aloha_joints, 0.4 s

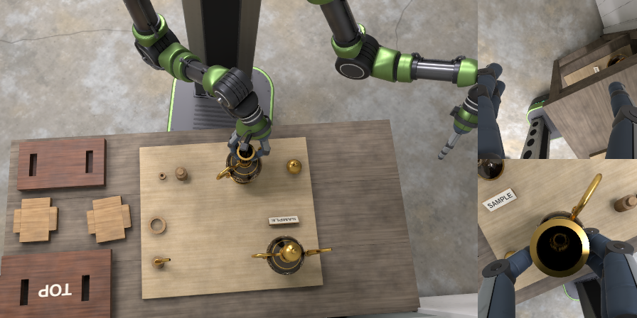R joints -50 6 122 2 -83 144, 424 113 192, 38 -9 -92, -22 -98 0, 21, tips 0 -18 144, 12 20 147, -12 20 146. L joints 73 23 95 44 -110 98, 304 701 162, 5 12 -99, 91 -42 0, 126, tips 0 75 145, 12 -74 147, -12 -74 147. Torso joints 666. Base. Camera 769 84 1388, -27 1 -96, -7 100 3
[1.275, 0.407, 1.650, 0.766, -1.925, 1.707, 1.00, 0.000, 0.075, 0.145, 0.012, -0.074, 0.147, -0.012, -0.074, 0.147, -0.866, 0.107, 2.121, 0.029, -1.440, 2.516, 0.17, 0.000, -0.018, 0.144, 0.012, 0.020, 0.147, -0.012, 0.020, 0.146, 0.666, 0.000, 0.000, 0.000]

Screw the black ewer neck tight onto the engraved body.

[1.275, 0.407, 1.651, 0.766, -1.925, 1.707, 1.00, 0.000, 0.075, 0.145, 0.012, -0.074, 0.147, -0.012, -0.074, 0.147, -0.867, 0.103, 2.120, 0.027, -1.434, 2.518, 0.40, 0.000, -0.036, 0.145, 0.012, 0.037, 0.146, -0.012, 0.037, 0.146, 0.666, 0.000, 0.000, 0.000]
